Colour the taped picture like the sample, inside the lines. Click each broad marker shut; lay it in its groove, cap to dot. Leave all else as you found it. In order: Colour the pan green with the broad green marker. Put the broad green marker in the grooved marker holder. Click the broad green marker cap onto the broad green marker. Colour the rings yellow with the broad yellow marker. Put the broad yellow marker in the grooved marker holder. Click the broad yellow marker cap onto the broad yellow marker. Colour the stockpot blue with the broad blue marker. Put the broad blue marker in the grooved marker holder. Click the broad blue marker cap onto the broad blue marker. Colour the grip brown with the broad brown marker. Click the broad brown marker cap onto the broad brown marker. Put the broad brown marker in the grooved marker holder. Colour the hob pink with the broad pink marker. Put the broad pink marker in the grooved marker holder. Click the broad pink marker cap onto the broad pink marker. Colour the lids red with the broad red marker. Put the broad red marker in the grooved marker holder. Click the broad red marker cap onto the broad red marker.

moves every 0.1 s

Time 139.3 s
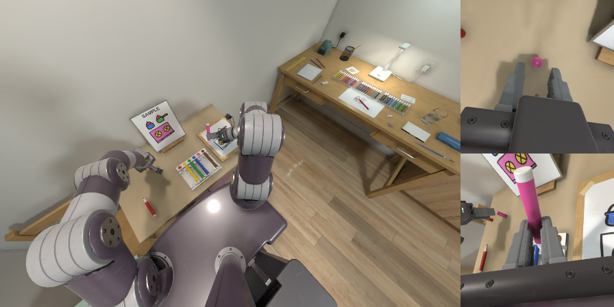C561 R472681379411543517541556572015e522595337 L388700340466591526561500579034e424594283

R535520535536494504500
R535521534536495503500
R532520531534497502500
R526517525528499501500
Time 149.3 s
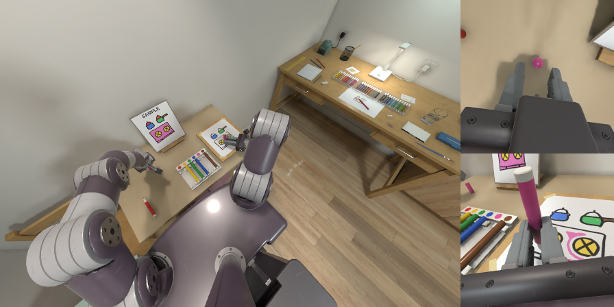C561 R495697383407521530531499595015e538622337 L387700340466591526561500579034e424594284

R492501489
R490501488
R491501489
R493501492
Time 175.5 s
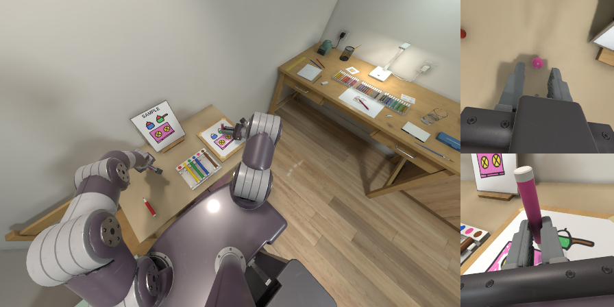C561 R491697403407522530530500595015e535628347 L387700340466591526561500579034e424594284

R508500506
R508500506
R508500506
R508500506
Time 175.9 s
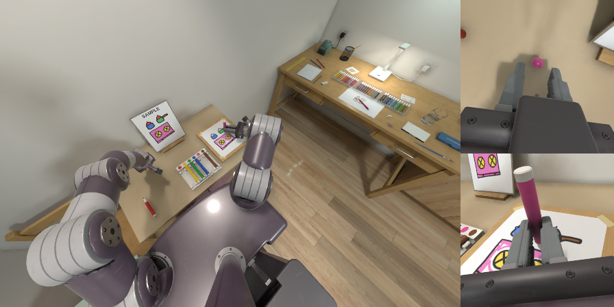C561 R495697406407522530530500595015e537630348 L387700340466591526561500579034e424594284

R508500507
R507500507
R506500504
R506500499
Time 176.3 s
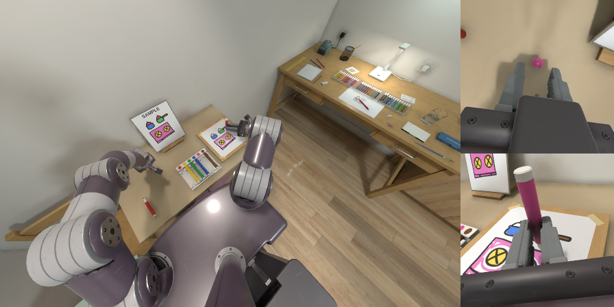C561 R497697409407522530531500595015e538632348 L387700340466591526561500579034e424594284

R505500494
R505500491
R506500489
R507500489
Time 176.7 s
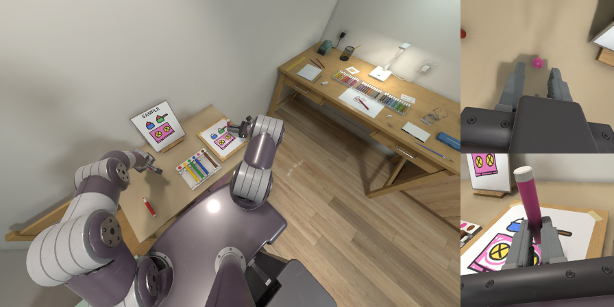C561 R500697406407522530531499595015e540631347 L387700340466591526561500579034e424594283

R508500489
R508500490
R507500491
R507500491
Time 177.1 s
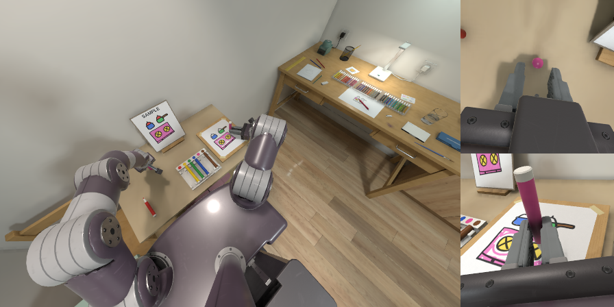C561 R503697403407522530531500595015e542630346 L387700340466591526561500579034e424594284

R505500490
R502500488
R499500488
R497500488
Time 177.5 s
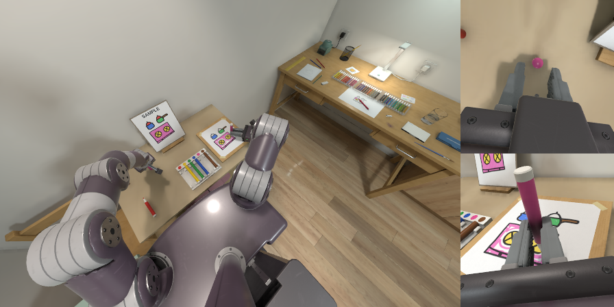C561 R505697399407522530531499595015e543628344 L387700340466591526561500579034e424594283

R495501488
R493501489
R492501490
R490501492
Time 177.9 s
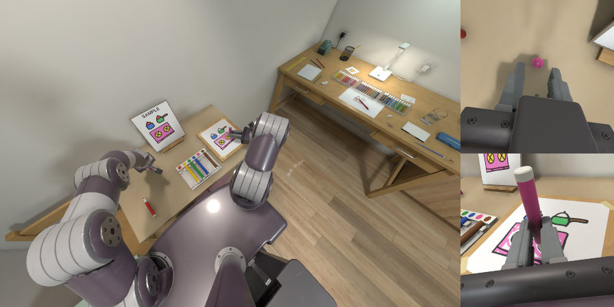C561 R502697395407522531531499595015e542627343 L387700340466591526561500579034e423594284

R489501495
R488501497
R488500498
R488500501
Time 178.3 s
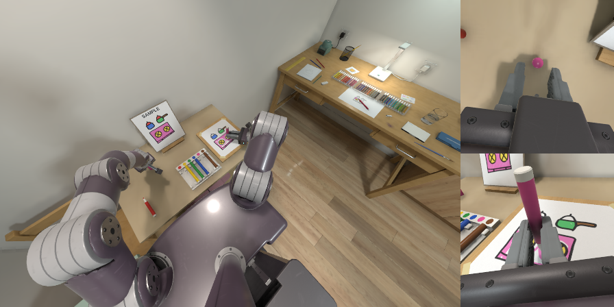C561 R498697395407522530531499595015e539626343 L387700340466591526561500579034e423594284

R489500504
R491500506
R493500507
R496500508
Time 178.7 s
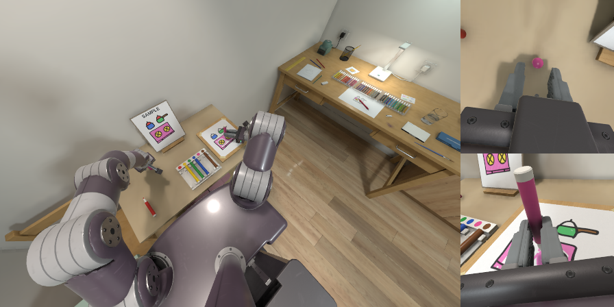C561 R495697397407522530531500595015e537626345 L387700340466591526561500579034e424594284

R498500509
R501500510
R503500510
R505500509
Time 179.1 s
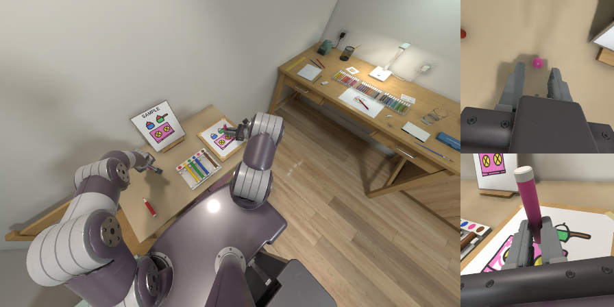C561 R495697402407522530530500595015e537628346 L387700340466591526561500579034e424594284

R507500507
R509500506
R509500504
R508500501
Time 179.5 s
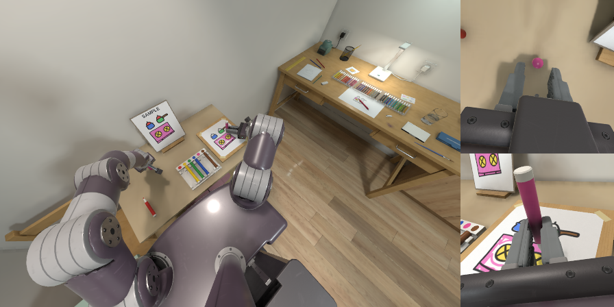C561 R498697404407522530531500595015e539630347 L387700340466591526561500579034e424594284

R508500499
hold
hold
hold
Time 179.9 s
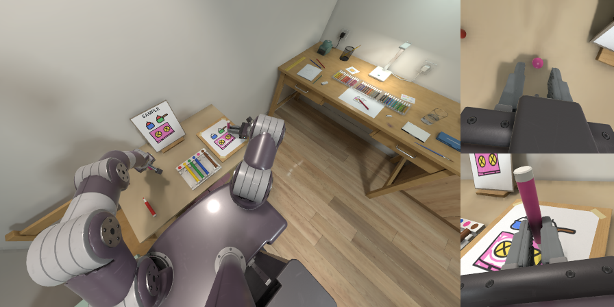C561 R500697405407521530531500595015e540630347 L387700340466591526561500579034e424594284

R504500498
R507500497
R508500494
R508500492
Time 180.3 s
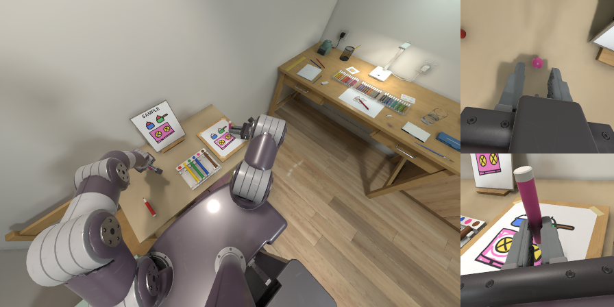C561 R503697403407522530531500595015e541630346 L387700340466591526561500579034e424594283

R508500491
R507500490
R506500488
R504500486
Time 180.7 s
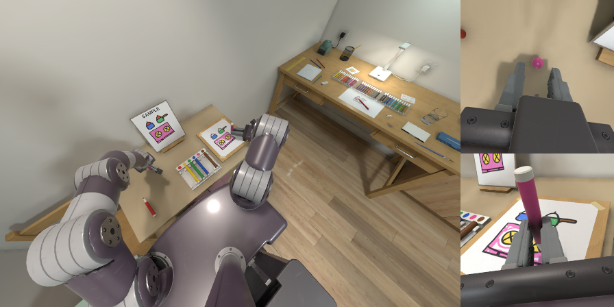C561 R506697399407522530531499595015e543629345 L387700340466591526561500579034e424594283

R504500486
R505500488
R501500491
R497501494
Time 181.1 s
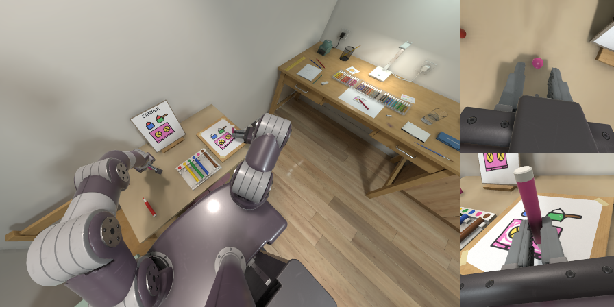C561 R507697396407522530531499595015e545627343 L387700340466591526561500579034e424594284

R496500499
R498500503
hold
R500500499
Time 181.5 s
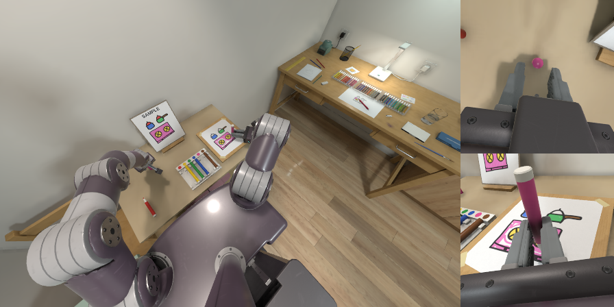C561 R507697397407522530531500595015e544628344 L387700340466591526561500579034e424594284

R497500494
R494500490
R491500488
R489500488
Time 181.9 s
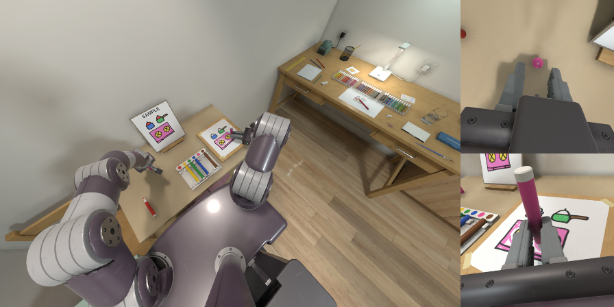C561 R504697394407522530531499595015e543626343 L387700340466591526561500579034e423594284

R488500491
R487501493
R485500496
R485500498
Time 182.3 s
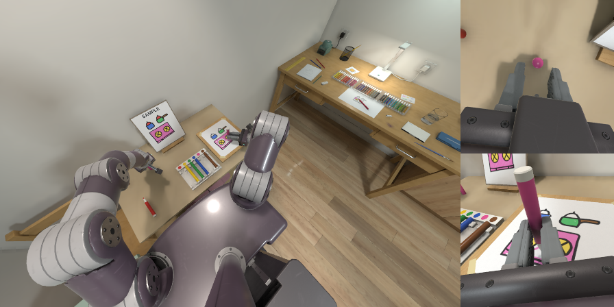C561 R499697392407522530531499595015e540625342 L387700340466591526561500579034e423594284

R486500501
R490500502
R497500499
R502500493
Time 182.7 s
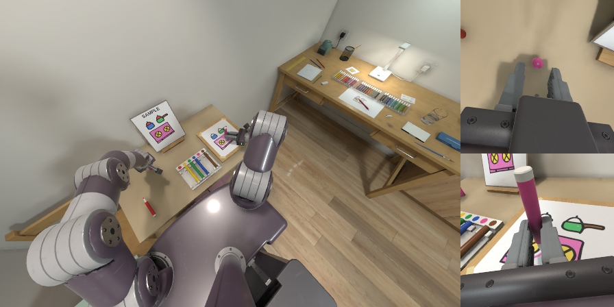C561 R496697392407522530531499595015e538625343 L387700340466591526561500579034e424594284

R503500487
R501500484
R498500484
R495500485
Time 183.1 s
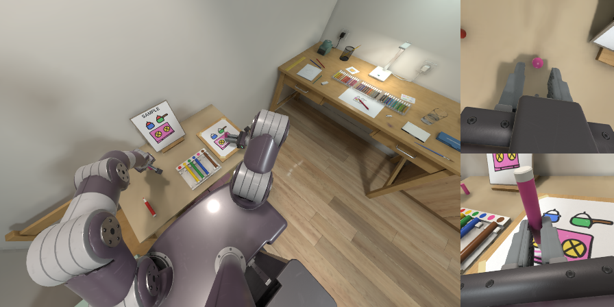C561 R496697387407522530531499595015e539623341 L387700340466591526561500579034e424594284

R492500486
R491501487
R490500489
R488500490
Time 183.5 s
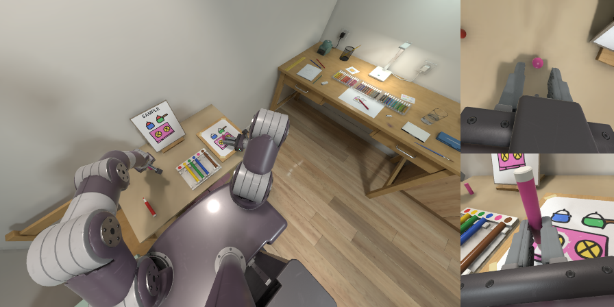C561 R492697383407522530531499595015e538621339 L387700340466591526561500579034e424594284

R487500493
R487500496
R493500496
R499500494e499502495
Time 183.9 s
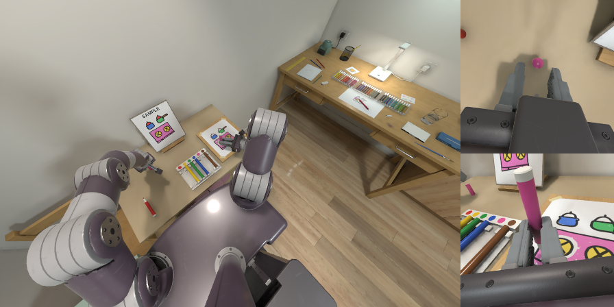C561 R489697381407522530531499595015e535621339 L387700340466591526561500579034e424594284

R504500491
R506500491
R507500497
R507500505
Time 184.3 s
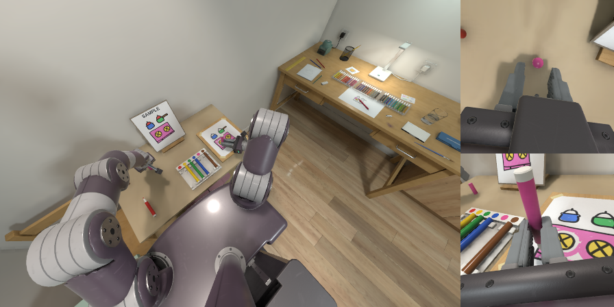C561 R491697380407521530531500595015e536621337 L387700340466591526561500579034e424594284

R508500509
R508501510
R509500509
R509500508
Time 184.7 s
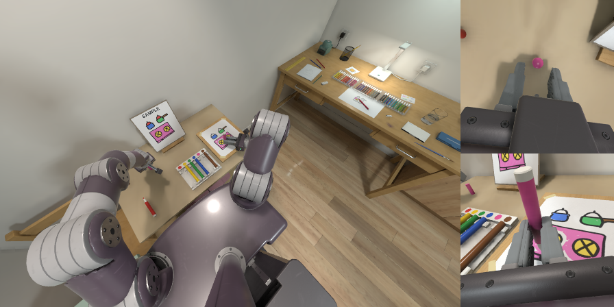C561 R495697384407521530530500595015e538622339 L387700340466591526561500579034e424594284

R509501509
R509501509
R509501509
R509501509
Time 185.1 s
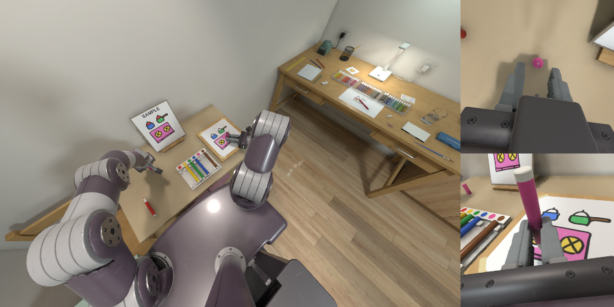C561 R498697388407521530530500595015e540624340 L387700340466591526561500579034e424594284

R509501508
R510501508
R510501509
R509501509
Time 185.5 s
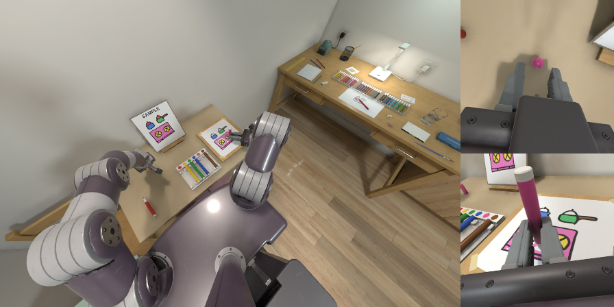C561 R503697392407521530530500595015e542626342 L387700340466591526561500579034e424594284

R507501507
R504500504
hold
hold
hold
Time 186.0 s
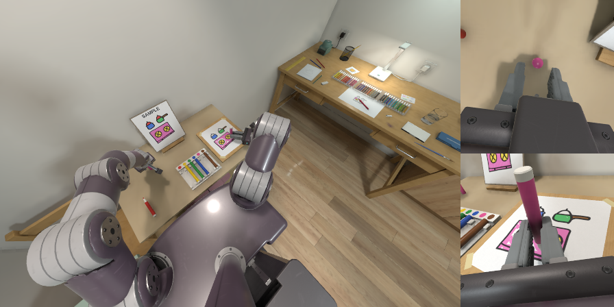C561 R504697394407522530531500595015e543627342 L387700340466591526561500579034e424594284

R497500497
R494500495
R491500492
R489500490
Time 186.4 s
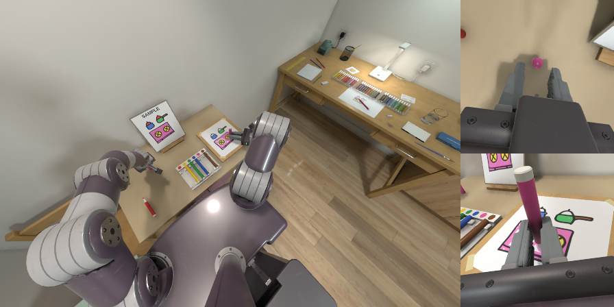C561 R502697392407522530531499595015e542625341 L387700340466591526561500579034e423594284

R488500489
R489501488
R491500489
R492500492
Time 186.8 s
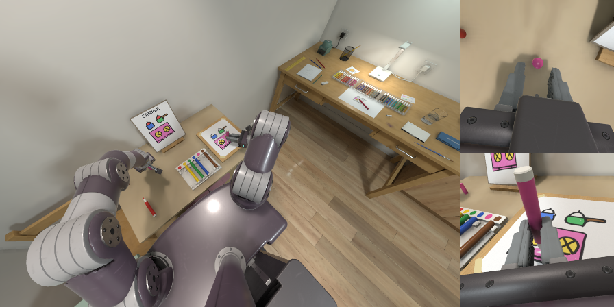C561 R499697389407522531531499595015e540624340 L387700340466591526561500579034e424594284

R495500499
R499500506
R499500509
R498500508
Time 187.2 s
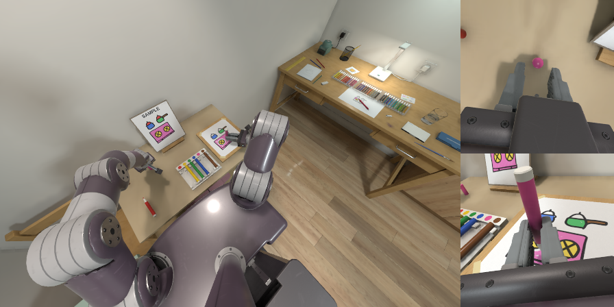C561 R497697391407522530530500595015e539624342 L387700340466591526561500579034e424594284

R502500502
R507500497
R510500497
R509501498
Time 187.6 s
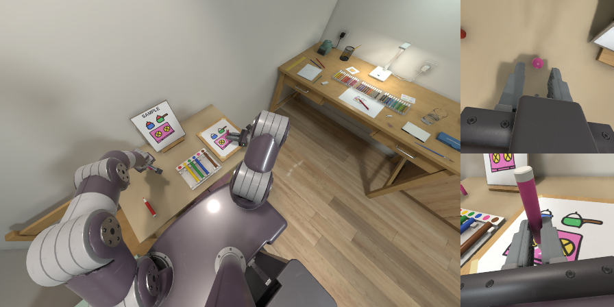C561 R499697391407521530531500595015e541625341 L387700340466591526561500579034e424594284

R503500498
R496500497
R492500495
R492500494
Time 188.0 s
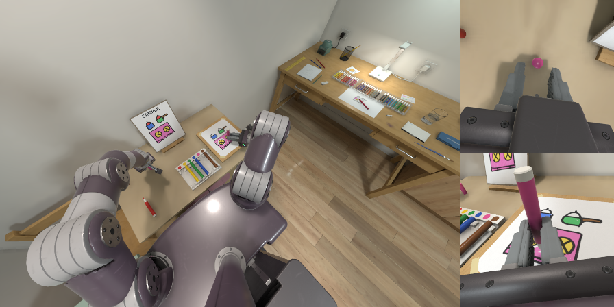C561 R499697390407522530531499595015e540624341 L387700340466591526561500579034e423594284

R495500498
R498500501
R499500498
R498500492
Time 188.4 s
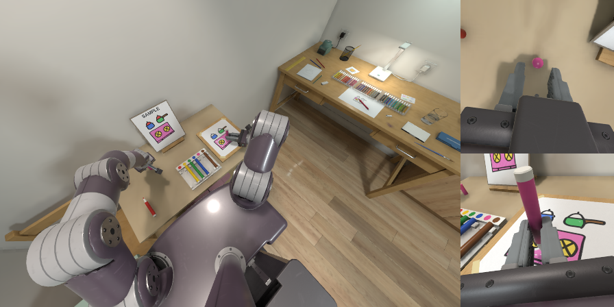C561 R498697390407522530531500595015e540624341 L387700340466591526561500579034e424594284

R496500487
R494500485
R493500491
R493500497
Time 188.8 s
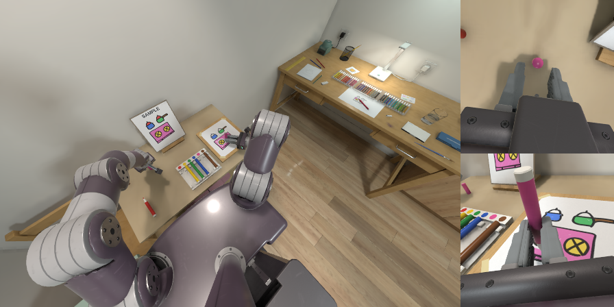C561 R496697386407522530531499595015e539623340 L387700340466591526561500579034e424594284

R494500500
R494500500
R494500496
R492500491
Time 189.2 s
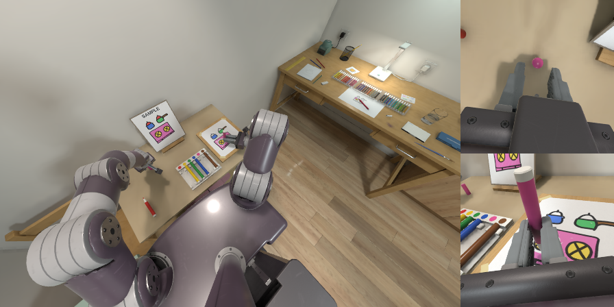C561 R494697386407522530531499595015e537622340 L387700340466591526561500579034e424594284

R490500489
R488500490
R487500494
R486500497
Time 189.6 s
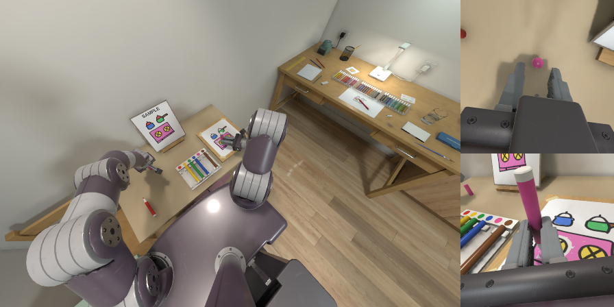C561 R489697383407522530531500595015e535621339 L387700340466591526561500579034e424594284

R487500501
R488500503
R489500506
R490500508
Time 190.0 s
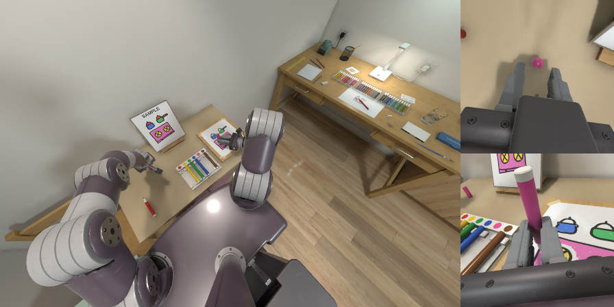C561 R485697385407522530531500595015e532621340 L387700340466591526561500579034e424594284

R493500511
R496500512
R499500512
R502500512
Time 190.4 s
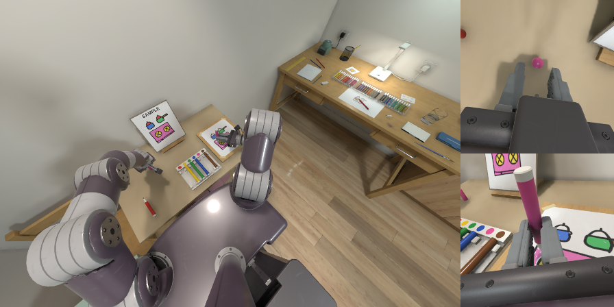C561 R483697390407522530530500595015e530623342 L387700340466591526561500579034e424594284

R506500510
R509500509
R511500507
R512500505
